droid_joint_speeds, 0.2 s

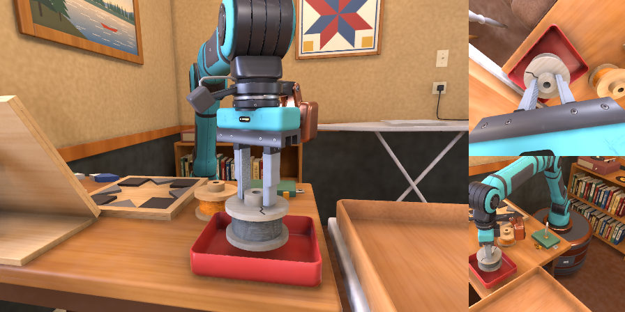R joints -12 34 58 0 87 -125, 968 185 898, 0 -1 -100, -68 -73 1, 35. Camera 1331 155 1023, -98 0 -19, 1 100 -3

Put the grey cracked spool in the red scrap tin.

[0.00, 0.00, 0.12, 0.00, -0.12, 0.00, 0.77]
